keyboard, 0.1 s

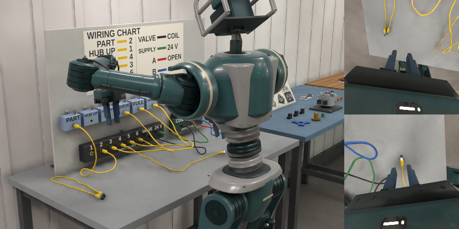R 210 629 1986, 16 98 14, 70 -1 -71, 28. L -218 461 1633, 9 99 -8, 68 -1 74, 28. Base. Camera 723, 0 26 97, 100 1 0

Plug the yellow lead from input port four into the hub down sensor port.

R> f11 e1 l1 L> r3 s28 k1 l1
